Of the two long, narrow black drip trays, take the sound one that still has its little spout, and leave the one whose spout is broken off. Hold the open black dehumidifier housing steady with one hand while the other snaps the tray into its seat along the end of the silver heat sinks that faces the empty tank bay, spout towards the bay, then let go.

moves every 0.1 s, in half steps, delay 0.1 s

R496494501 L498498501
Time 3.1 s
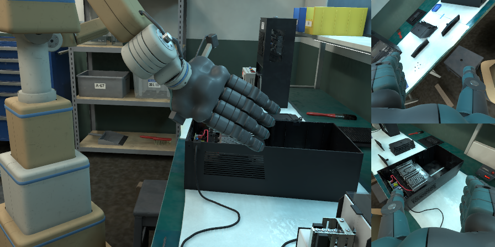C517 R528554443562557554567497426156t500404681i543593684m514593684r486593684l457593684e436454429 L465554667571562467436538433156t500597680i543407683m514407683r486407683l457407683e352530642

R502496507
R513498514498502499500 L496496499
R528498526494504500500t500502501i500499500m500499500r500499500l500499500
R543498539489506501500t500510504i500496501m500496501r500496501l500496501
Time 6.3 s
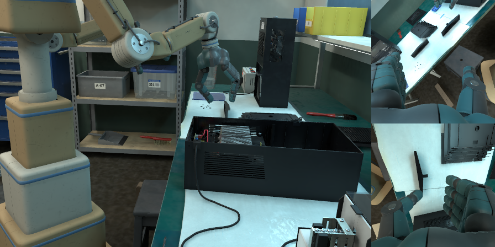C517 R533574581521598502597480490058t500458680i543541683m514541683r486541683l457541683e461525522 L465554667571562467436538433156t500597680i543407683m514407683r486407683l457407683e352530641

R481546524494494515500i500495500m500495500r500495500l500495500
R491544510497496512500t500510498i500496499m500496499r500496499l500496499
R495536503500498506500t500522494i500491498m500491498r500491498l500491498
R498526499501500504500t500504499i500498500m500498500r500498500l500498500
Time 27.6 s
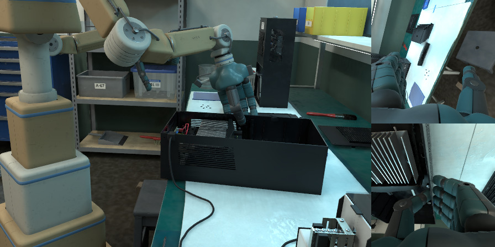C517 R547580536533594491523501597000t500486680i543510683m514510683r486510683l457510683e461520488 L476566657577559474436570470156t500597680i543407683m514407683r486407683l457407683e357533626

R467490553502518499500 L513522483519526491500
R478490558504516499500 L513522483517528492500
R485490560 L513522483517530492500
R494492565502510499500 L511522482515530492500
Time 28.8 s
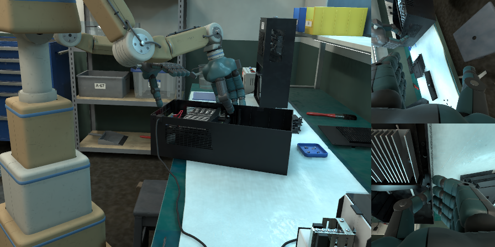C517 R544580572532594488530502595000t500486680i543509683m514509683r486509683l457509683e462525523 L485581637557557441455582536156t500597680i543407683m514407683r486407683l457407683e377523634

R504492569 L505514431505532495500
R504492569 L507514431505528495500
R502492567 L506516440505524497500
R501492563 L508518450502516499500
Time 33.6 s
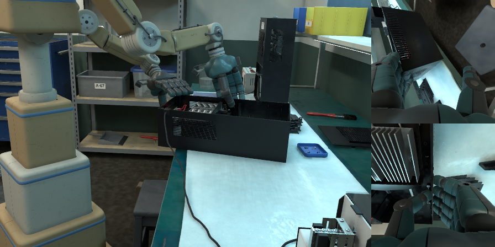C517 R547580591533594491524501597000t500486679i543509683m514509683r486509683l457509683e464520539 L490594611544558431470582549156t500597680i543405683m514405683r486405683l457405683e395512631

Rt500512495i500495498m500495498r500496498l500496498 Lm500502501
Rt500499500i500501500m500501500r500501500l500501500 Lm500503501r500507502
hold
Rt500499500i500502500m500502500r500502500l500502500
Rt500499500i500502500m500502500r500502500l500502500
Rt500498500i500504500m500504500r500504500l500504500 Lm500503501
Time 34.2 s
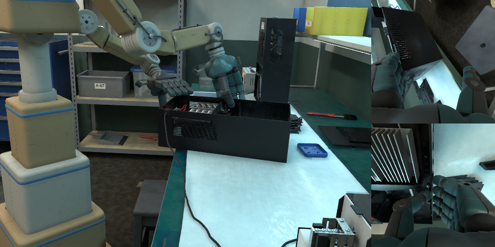C517 R547580591533594490524502597001t500483680i543511683m514511683r486511683l457511683e464520539 L490594611544558431470582549156t500597680i543406683m514406683r486406683l457406683e395511631

Rt500490500i500511500m500511500r500511500l500511500 Lr500508503
Rt500485500i500513501m500513501r500513501l500513501 Lm500504501
Rt500484500i500511501m500511501r500511501l500511501
Rt500492500
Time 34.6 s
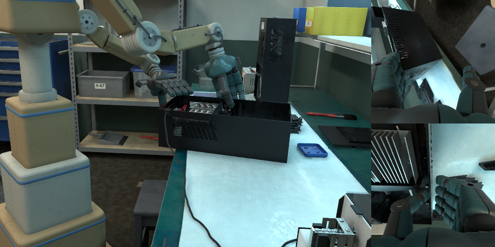C517 R547580592533594491524501597021t500474680i543521683m514521683r486521683l457521683e464520540 L491594611544558431470582549156t500597680i543406683m514406683r486406683l457406683e395511631

Rt500498500i500503500m500503500r500503500l500503500
Rt500502500 Lm500504502r500509503
R498488501502502499500
R496476507t500501500i500502500m500502500r500502500l500502500 Li500501500m500505502
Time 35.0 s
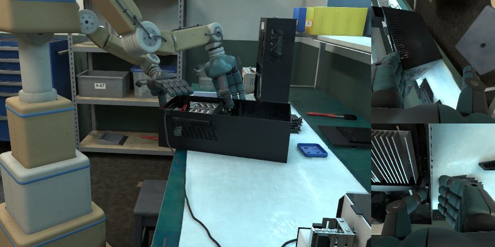C517 R547580592533594491525501597030t500470680i543526684m514526684r486526684l457526684e464520539 L491594612544558431470582549156t500597680i543406683m514406683r486406683l457406683e395511631

R493458509
R495442505i500501500m500501500r500501500l500501500
R496438493i500499500m500499500r500499500l500499500
R493444479i500499500m500499500r500499500l500499500
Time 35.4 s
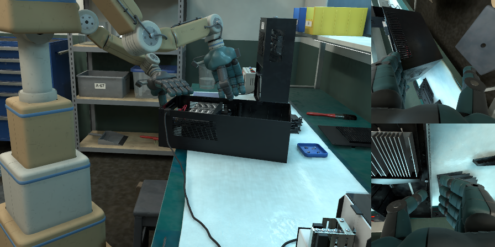C517 R546569592533594492525500597031t500470680i543527684m514527684r486527684l457527684e466520539 L491594612544557431470582549156t500597680i543407683m514407683r486407683l457407683e395511631

R488460459
R484474437t500508498i500496499m500496499r500496499l500496499 L490496499
R482486422t500502500i500497500m500497500r500497500l500497500 Lr500508503
R483492419t500508498i500496499m500496499r500496499l500496499
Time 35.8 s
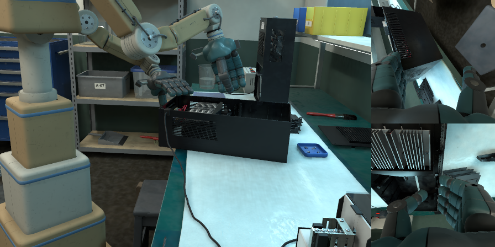C517 R544563580534594492525500597025t500473679i543524683m514524683r486524683l457524683e465522527 L491594612544557431470582549156t500597680i543407683m514407683r486407683l457407683e395512631

R484496417t500517494i500492498m500492498r500492498l500492498
R486496417t500503500i500499500m500499500r500499500l500499500
R488498424t500496502i500502501m500502501r500502501l500502501
R490502431
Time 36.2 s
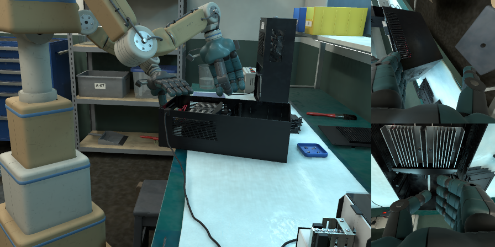C517 R541563562533594492525500597015t500480678i543521683m514521683r486521683l457521683e463524509 L490594612544558431470582549156t500597680i543407683m514407683r486407683l457407683e395512631

R491508450
R493516473
R494520490
R496516499500498500500
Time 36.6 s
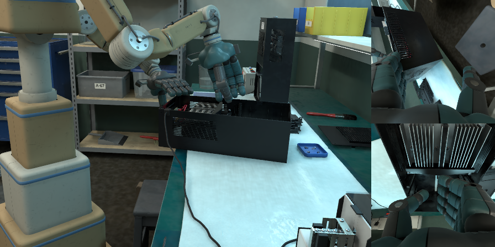C517 R540567555533594492525500597023t500474680i543523684m514523684r486523684l457523684e462524502 L490594612544558431470582549156t500597680i543407683m514407683r486407683l457407683e395512631

R498508499
R496502499
hold
hold
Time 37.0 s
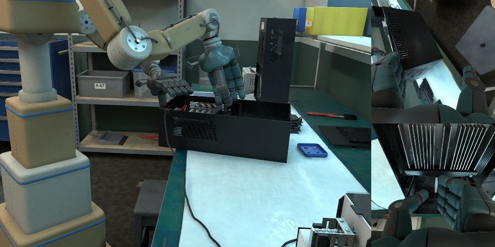C517 R540569555533594492524500597024t500474680i543523684m514523684r486523684l457523684e461524502 L490594612544558431470582549156t500597680i543407683m514407683r486407683l457407683e395512631

hold
R498498499
R501502496
R501506496
R499506496
R497506497
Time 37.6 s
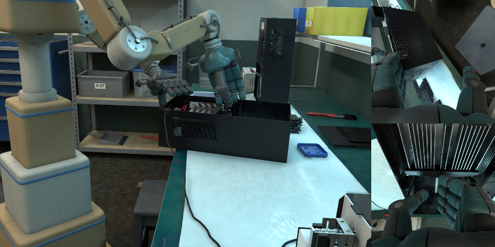C517 R541570555533594492524500597024t500474680i543523684m514523684r486523684l457523684e461524502 L490594612544558431470582549156t500597680i543407683m514407683r486407683l457407683e395512631

R496506499
R496510499
R496514499 Lm500503502
R497518497
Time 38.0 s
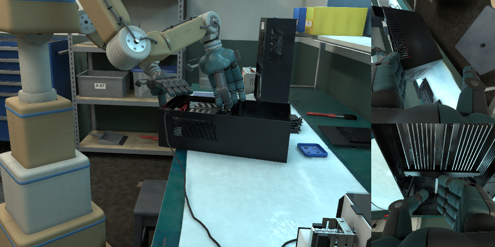C517 R541571555533594493524499597023t500474680i543523683m514523683r486523683l457523683e461524501 L490594612544558431469582549156t500597680i543407683m514407683r486407683l457407683e395512631

R497522497 Lr500507503
R497524495i500503501 L494500498
R495528495
R495532495494502498500i500504501 L494500500
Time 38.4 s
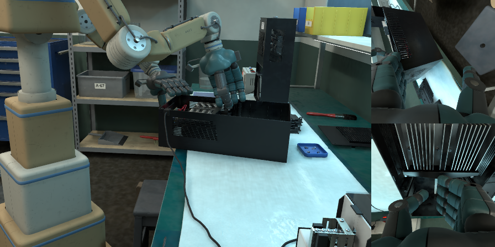C517 R541571555532594494523498597022t500474680i543521683m514521683r486521683l457521683e461523501 L490594612544558431469582549156t500597680i543407684m514407684r486407684l457407684e396511632

R494534492i500505502
R498498499500500500500i500506502
Ri500507503
Lr500507503
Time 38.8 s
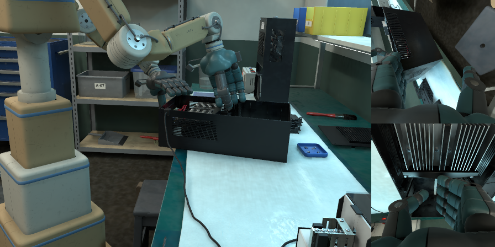C517 R541571555530595496524497597022t500474680i543522683m514522683r486522683l457522683e463523500 L490594612544558431469582549156t500597680i543407684m514407684r486407684l457407684e396511632

Ri500502501
hold
Ri500502501
R496496501t500497500i500505500m500503500r500503500l500503500
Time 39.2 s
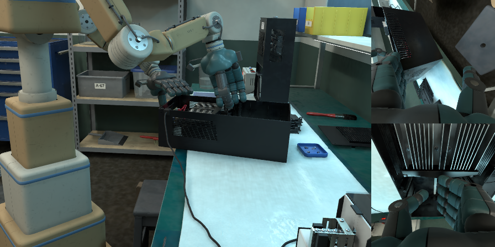C517 R542571555532595495523497597024t500474680i543523683m514523683r486523683l457523683e462523501 L490594612544557431470582549156t500597680i543407684m514407684r486407684l457407684e395511632

R495486503
R496474513t500496500i500507500m500503500r500503500l500503500
R500470537t500496500i500504500m500503500r500503500l500503500
R504474561
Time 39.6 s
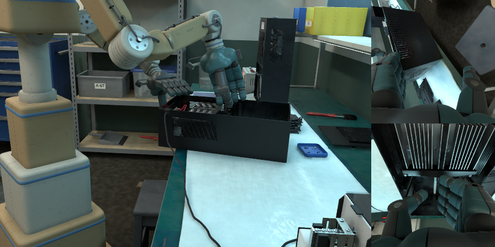C517 R541568557532595495523497597030t500471680i543527684m514527684r486527684l457527684e463523504 L490594612544557431470582549156t500597680i543406684m514406684r486407684l457407684e395511632

R505480578i500502500
R506484585t500498500m500501500r500501500l500501500
R505488586
R508492585
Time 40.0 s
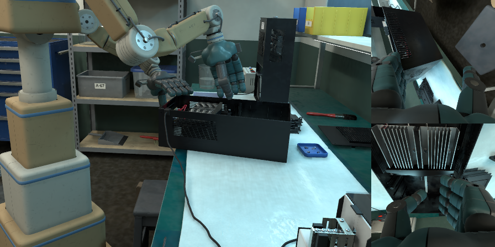C517 R543565574532595494524498597034t500468680i543529684m514529684r486529684l457529684e465523523 L490594612544557431470582549156t500597680i543406684m514406684r486406684l457406684e395511632

R510502577499498498500 Lm500504502
R510518563497498497500t500501500i500499500m500499500r500499500l500499500 Lr500508503
R504538538497498495500
R500550515
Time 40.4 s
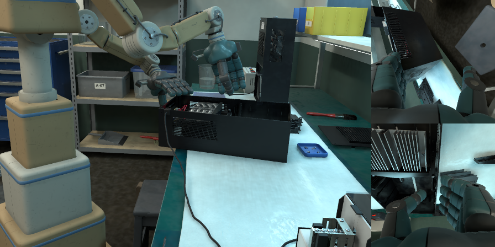C517 R546568590532594492523500597035t500468681i543529684m514529684r486529684l457529684e465520537 L490594612544557431470582549156t500597680i543406684m514406683r486406684l457406684e395511631

R498550499499498498500t500509497i500496499m500496499r500496499l500496499
R497542497t500504500i500496500m500496500r500496500l500496500
R496530499t500506498i500497499m500497499r500497499l500497499
R496518499501500498500t500498501i500500501m500500501r500500501l500500501
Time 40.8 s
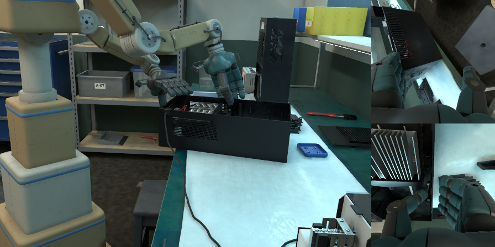C517 R546579591534594491522501598027t500472680i543525683m514525683r486525683l457525683e463521538 L491594612544557431470582549156t500597680i543406684m514406684r486406684l457406684e395512631

R496506499t500504499i500498500m500498500r500498500l500498500
Rt500498501i500501500m500501500r500501500l500501500 L490496497
Rt500504499i500498499m500498499r500498499l500498499
Rt500498501i500499500m500499500r500499500l500499500
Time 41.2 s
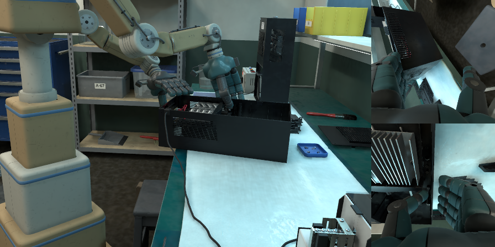C517 R546581591534594492522501598025t500473680i543525683m514525683r486525683l457525683e463522538 L491594612544557431470582549156t500597680i543407684m514407684r486407684l457407684e394512631

Rt500503500i500496500m500496500r500496500l500496500 Lm500504502r500508503
Rt500503501
Ri500496500m500496500r500496500l500496500
Rt500504500i500496500m500496500r500496500l500496500
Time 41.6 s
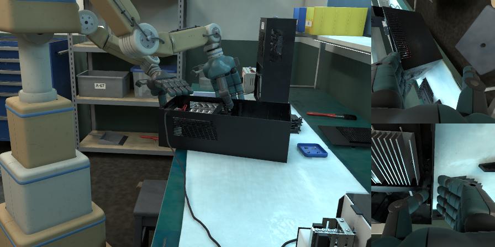C517 R546581591534594492522501598019t500476680i543521683m514521683r486521683l457521683e463522538 L491594612544557431470582549156t500597680i543407684m514407684r486407684l457407684e395512631

Rt500504500i500496500m500496500r500496500l500496500
Rt500505500i500496500m500496500r500496500l500496500
Ri500496500m500496500r500496500l500496500
Rt500504500i500496500m500496500r500496500l500496500
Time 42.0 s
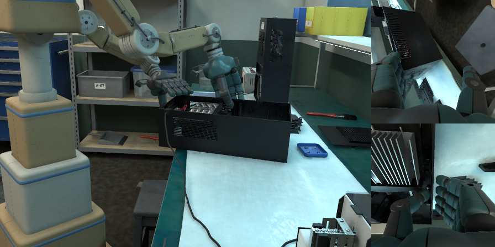C517 R546581591534594492522501598012t500479680i543517683m514517683r486517683l457517683e463522538 L491594612544557431470582549156t500597680i543407684m514407684r486407684l457407684e395512631

Rt500504500i500496500m500496500r500496500l500496500
Rt500504500i500496500m500496500r500496500l500496500
Rt500504500i500496500m500496500r500496500l500496500
Rt500504500i500496500m500496500r500496500l500496500
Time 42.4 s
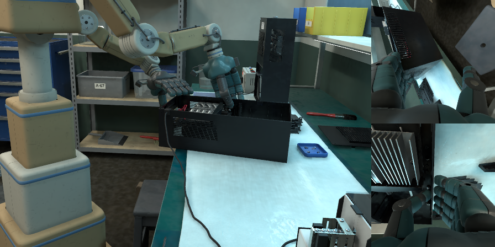C517 R546581591534594492522501598003t500483680i543512683m514512683r486512683l457512683e463522538 L491594612544557431470582549156t500597680i543407684m514407684r486407684l457407684e395512631

Rt500499500i500496500m500496500r500496500l500496500
Rt500507497i500498499m500498499r500498499l500498499
Rt500517492i500494497m500494497r500494497l500494497
Rt500527485i500491495m500491495r500491495l500490495
Rt500527485i500490495m500490495r500490495
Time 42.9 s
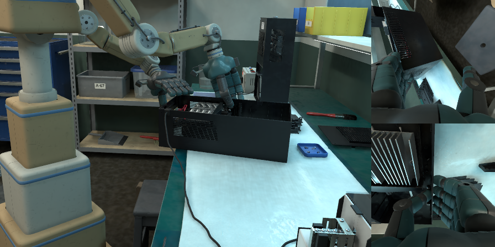C517 R546581591534594492522501597000t500486679i543509683m514509683r486509683l457509683e463522538 L491594612544557431470582549156t500597680i543407684m514407684r486407684l457407684e395512631

Rt500526486i500490495m500490495r500490495l500489495 Lm500505501
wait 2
Rr500490496 L489492501
R496494499 L486484505
R496492491500498500500 L483472508m500504501
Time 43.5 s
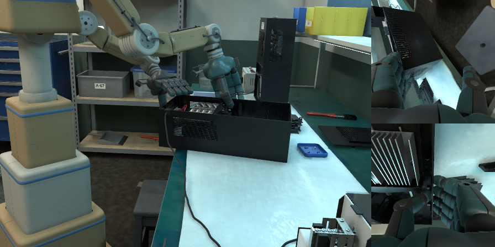C517 R546581591534594492522500598000t500486679i543509682m514509682r486509682l457509682e463522538 L490593612544558432469581549156t500597680i543408684m514408684r486408684l457408684e392514630

R493492479500494500500 L480464511m500502501r500502501
R492490462498494501500 L476462520m500499500r500499500
R490488447498494501500 L471464529m500498499r500498499
R490490433498492499500 L467466537
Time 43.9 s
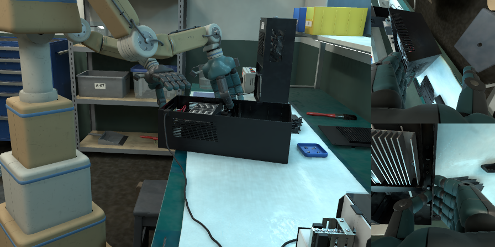C517 R545581585534594494520499598000t500487679i543510683m514510683r486510683l457510682e461524531 L486586618544559432469581550156t500597680i543408684m514408684r486408684l457408684e385520628

R490490425 L466468540
R489492420498496501500 L465470544
R490490425 L467472543
R488492422496498501500 L474476534
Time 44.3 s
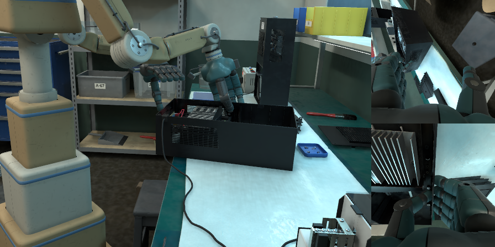C517 R543581571534594495518498598000t500487679i543510683m514510683r486510683l457510682e459526520 L480581626544559432469581550156t500597680i543407683m514407683r486407683l457407683e380522630

R490490425 L481482522
R488492424 L487490509
R490492423 L493494502
R494492424
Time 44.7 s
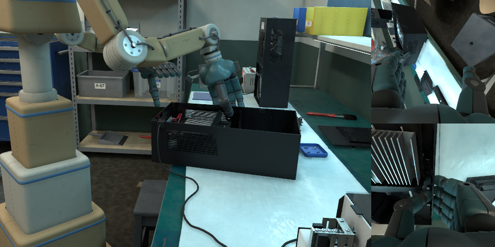C517 R541581554534594495518499598000t500487679i543510683m514510683r486510683l457510683e457526500 L478579630544558432469581549156t500597680i543407683m514407683r486407683l457407683e378523633

R503490428
R514488435498494501500
R525488439496490501500t500524487i500489495m500489495r500489495
R537488440496488501500
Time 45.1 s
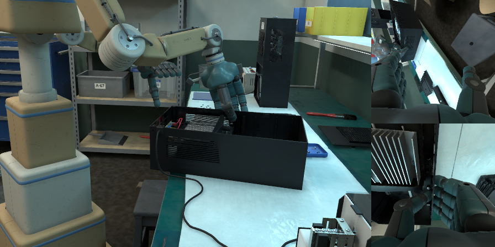C517 R544580540534594495517499599000t500487679i543510683m514510683r486510683l457510683e459521487 L478579630544558432469581549156t500597680i543407683m514407683r486407683l457407683e378523634

R547488442496484501500
R552488446496482499500
R552488448496482499500
R546486453496484499500
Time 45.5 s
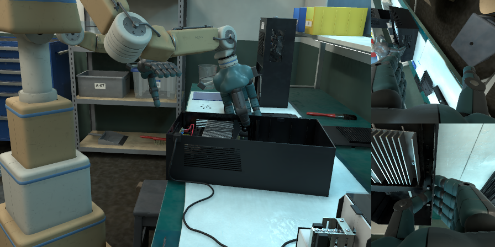C517 R555581529534594498508499600000t500487679i543510683m514510683r486510683l457510683e464513480 L478579630544558432469581549156t500597680i543407683m514407683r486407683l457407683e378523634

R538486459496486499500
R526486472498488499500
R516488481
R507490491496500499500
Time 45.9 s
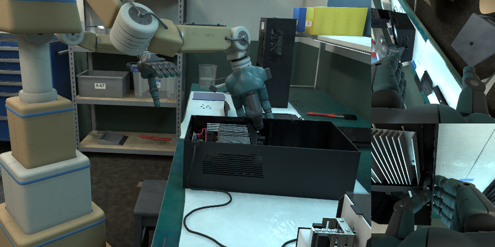C517 R562580522534594500504499600000t500487679i543510683m514510683r486510683l457510683e468509478 L478579630544558432469581549156t500597680i543407683m514407683r486407683l457407683e378523634

R501494498496508499500
R498494501496506499500
hold
hold
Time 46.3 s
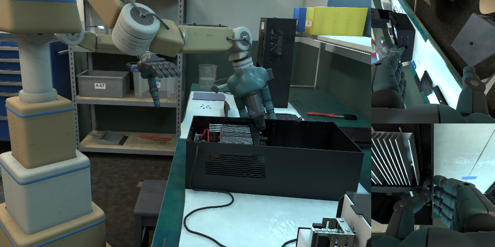C517 R562581522534594497508500600000t500487679i543510683m514510683r486510683l457510683e468510479 L478579630544558432469581549156t500597680i543407683m514407683r486407683l457407683e378523634

hold
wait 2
L494494498
L492492498
hold
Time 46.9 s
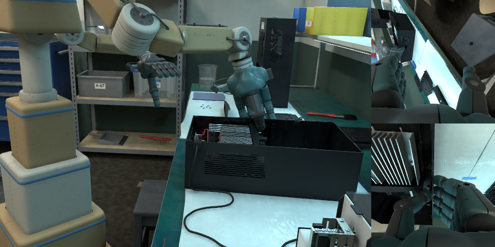C517 R562581522534594497508500600000t500487679i543510683m514510683r486510683l457510683e468510479 L477578630544558432469581549156t500597680i543407683m514407683r486407683l457407683e377523633

hold
hold
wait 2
R496494499t500518491i500491496m500491496r500491496l500492496
Rt500506498i500497499m500497499r500497499l500497499
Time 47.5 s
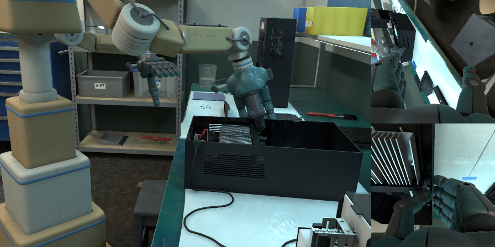C517 R562581522534594497508500600000t500487679i543510683m514510683r486510683l457510683e468510479 L477578630544558432469581549156t500597680i543407683m514407683r486407683l457407683e377524633

Rt500499500i500501500m500501500r500501500l500501500
Rt500499500i500501500m500501500r500501500l500501500
Rt500498500i500502500m500502500r500502500l500502500
Rt500498499i500502499m500502499r500502499l500502499
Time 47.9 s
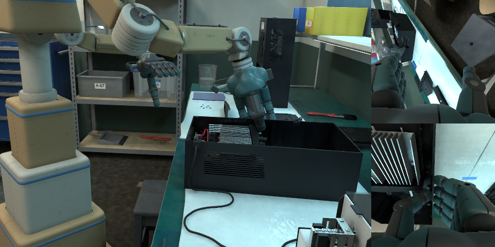C517 R562580522534594497508500600001t500485679i543512683m514512683r486512683l457512683e468510479 L477578630544558432469581549156t500597680i543407683m514407683r486407683l457407683e377523633

Rt500494500i500507500m500507500r500507500l500506500
Rt500489500i500513500m500511500r500511500l500511500
Rt500490501i500511501
Rt500492501i500507500
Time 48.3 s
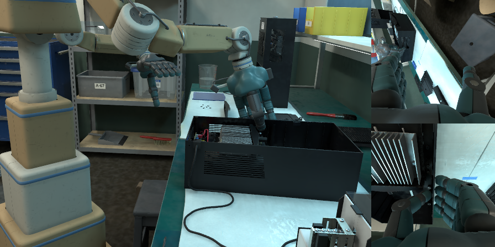C517 R562580522534594497508501600011t500481679i543518683m514518683r486518683l457518683e468510479 L477578630544558432469581549156t500597680i543407683m514407683r486407683l457407683e377523633

hold
R496496499i500501500m500501500r500501500l500501500
R496494499t500497500i500502500m500502500r500502500l500502500
R496482499
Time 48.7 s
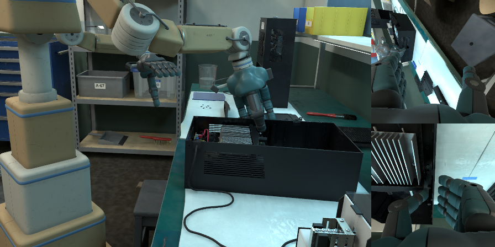C517 R562580522534594497508501600025t500474680i543524683m514524683r486524683l457524683e468510479 L477578630544558432469581549156t500597680i543407683m514407683r486407683l457407683e377523633

R496466501t500496500i500503500m500503500r500503500l500503500
R498448499t500496500i500503500m500503500r500503500l500503500
R495436496i500503500m500503500r500503500l500503500
R489434480498506499500t500497500
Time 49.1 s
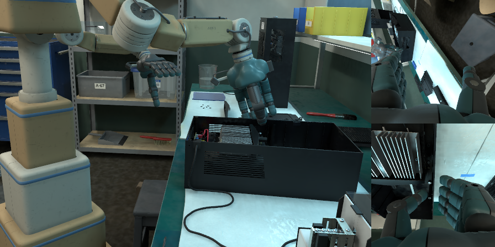C517 R562571521535594497508501600032t500470680i543527683m514527683r486527683l457527683e470505475 L477578630544558432469581549156t500597680i543407683m514407683r486407683l457407683e377523633

R480444459494512498500t500499500
R470456436490516497500
R461464417488520497500
R457470409487522496500t500503499i500499500m500499500r500499500l500499500
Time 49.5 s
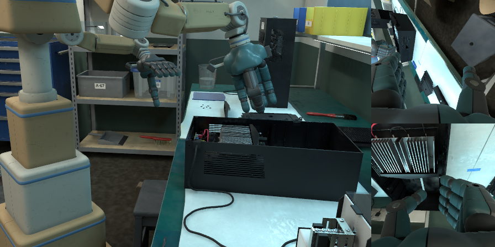C517 R556562509535593487519506598034t500469680i543528683m514528683r486528683l457528683e468496463 L477578630544558432469581549156t500597680i543407683m514407683r486407683l457407683e377523633

R457476409488522497500t500501500
R459486408488520499500t500506499i500498500m500498500r500498500l500498500
R460496406488518499500t500501500
R459500408490516497500t500504499
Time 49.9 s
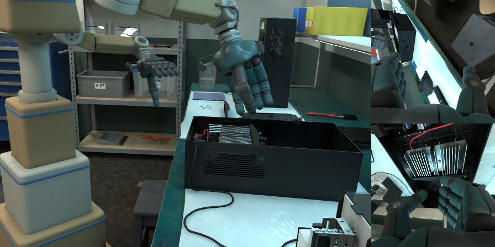C517 R548559488535590474534514593029t500472680i543527683m514527683r486527683l457527683e464483450 L477578630544558432469581549156t500597680i543407683m514407683r486407683l457407683e377523634

R456500405490516497500t500510497i500496499m500496499r500496499l500496499
R458500405490516497500t500501500i500499500m500499500r500499500l500499500
R458500405490516497500t500506499i500497500m500497500r500497500l500497500
R456500405490516497500t500498501i500501500m500501500r500501500l500501500
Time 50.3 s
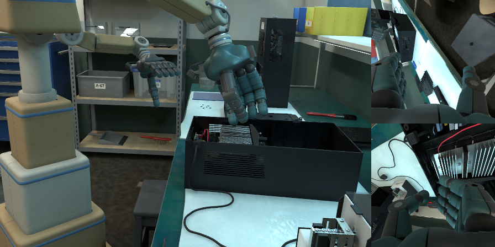C517 R539560467533587464545519587023t500476679i543525683m514525683r486525683l457525683e459469442 L477578630544558432469581549156t500597680i543407683m514407683r486407683l457407683e377523634

R457500407490516499500t500504500i500498500m500498500r500498500l500498500
R458500405490516499500t500496502i500500501m500500501r500500501l500500501
R458500405490518497500t500497502i500499501m500499501r500499501l500499501
R457504409492516498500
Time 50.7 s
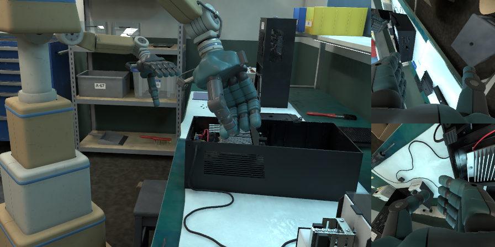C517 R530562447529584454556524579023t500475680i543524684m514524684r486524684l457524684e456456438 L477578630544558432469581549156t500597680i543407683m514407683r486407683l457407683e377523634

R458514414492516498500
R458532420490516497500
R460552429490514497500t500499500
R462564435490514497500
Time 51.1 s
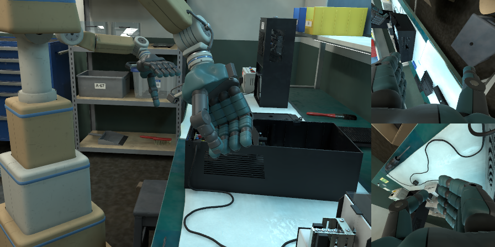C517 R522570429525580446565528571024t500474681i543524684m514524684r486524684l457524684e448463435 L477578630544558432469581549156t500597680i543407683m514407683r486407683l457407683e377523634

R462568442490514497500
R466568451492512498500
R472564459495508496500
R482556474
